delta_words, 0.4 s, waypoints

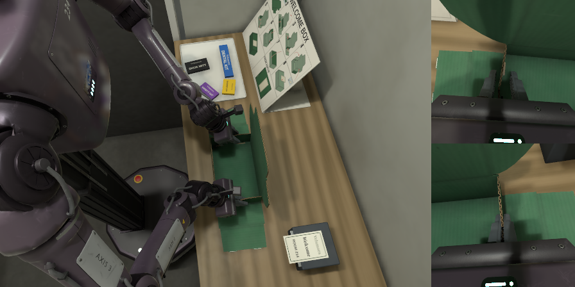R 60 950 232, 64 77 6, 9 0 -100, 2. L 41 921 457, 48 88 5, 11 -1 -99, 25. Base. Camera 1775, -3 91 42, 100 3 0

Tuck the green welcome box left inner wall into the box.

R left 1 down 7 near 3 tipright 1 close 2 L left 22 up 49 away 23 tipnear 2 tipleft 5 open 26 B500500500
